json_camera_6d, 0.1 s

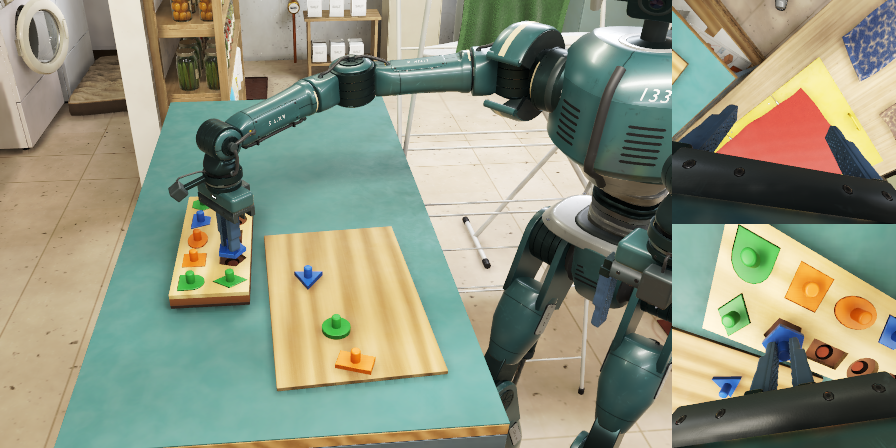R -198 33 1233, 0 84 54, -69 -39 61, 15. L 360 133 757, 0 85 53, 69 39 -61, 110. Base. Camera 755, 0 -85 -53
{"right": {"position": [-0.198, 0.033, 1.233], "rotation": [-0.726, 0.372, -0.579, -0.688, -0.388, 0.613], "gripper": 0.015}, "left": {"position": [0.360, 0.133, 0.757], "rotation": [0.726, -0.366, 0.583, 0.688, 0.387, -0.614], "gripper": 0.110}, "base": [0.000, 0.000, 0.000]}

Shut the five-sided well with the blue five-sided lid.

{"right": {"position": [-0.198, 0.034, 1.233], "rotation": [-0.724, 0.372, -0.581, -0.690, -0.386, 0.612], "gripper": 0.012}, "left": {"position": [0.360, 0.133, 0.757], "rotation": [0.726, -0.366, 0.583, 0.688, 0.387, -0.614], "gripper": 0.110}, "base": [0.000, 0.000, 0.000]}
